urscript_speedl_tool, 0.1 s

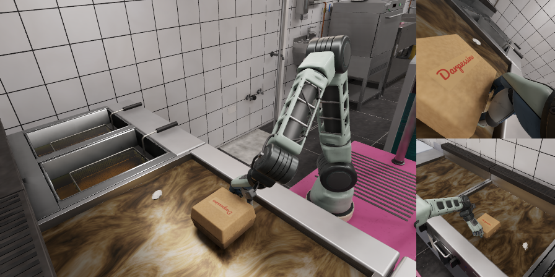R 63 582 619, -1 100 0, -67 0 74, 28, tips 12 11 105, 13 68 105, 5 37 63, -8 34 56, -18 33 50. Camera 617, -3 49 87, 100 6 0

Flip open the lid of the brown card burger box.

speedl(in_tool([0.002, -0.002, 0.003, 0.00, 0.00, 0.00]), a=5)
rq_move(180)
set_thumb([0.001, 0.045, 0.000])
set_index([0.000, -0.054, 0.000])
set_middle([0.000, 0.000, 0.000])
set_ring([0.000, 0.000, 0.000])
set_little([0.000, 0.000, 0.000])
